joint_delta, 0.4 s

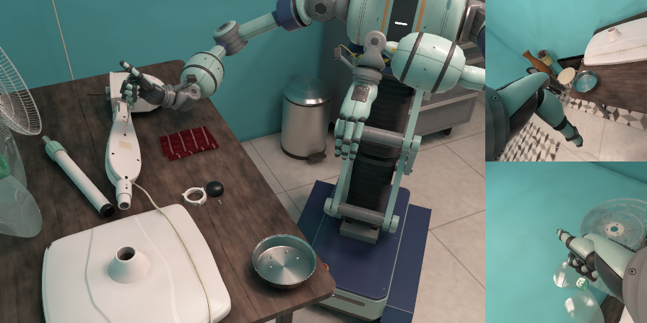R joints -4 61 -3 94 115 52 21, 556 -630 265, 97 -3 24, -12 -93 34, 0, tips 68 94 80, 22 39 60, 5 38 58, -12 35 51. L joints 92 14 -81 107 56 -99 87, 516 -41 253, 0 0 -100, -100 0 0, 96, tips 15 12 123, 21 -106 124, 4 -106 125, -13 -107 122. Torso joints 346. Camera 1496 97 982, -71 -29 -64, -38 93 0

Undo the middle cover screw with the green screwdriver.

R332659518463288409896500t496502500i500505497m500506495r499504495 L500498499497499501499500
